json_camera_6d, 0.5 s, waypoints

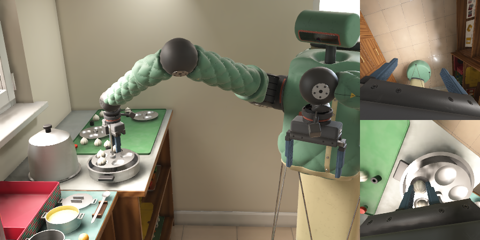R -269 117 1800, 5 93 36, 60 26 -75, 30. L 330 116 1061, 5 93 36, -84 -16 52, 110. Base. Camera 830, -5 -93 -36
{"right": {"position": [-0.269, 0.117, 1.800], "rotation": [0.797, -0.255, 0.547, 0.601, 0.263, -0.754], "gripper": 0.030}, "left": {"position": [0.330, 0.116, 1.061], "rotation": [-0.541, 0.330, -0.774, -0.840, -0.158, 0.519], "gripper": 0.110}, "base": [0.000, 0.000, 0.000]}

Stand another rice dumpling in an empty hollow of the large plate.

{"right": {"position": [-0.269, 0.122, 1.802], "rotation": [0.798, -0.256, 0.546, 0.601, 0.263, -0.755], "gripper": 0.045}, "left": {"position": [0.330, 0.116, 1.061], "rotation": [-0.541, 0.330, -0.774, -0.840, -0.158, 0.519], "gripper": 0.110}, "base": [0.000, 0.000, 0.000]}
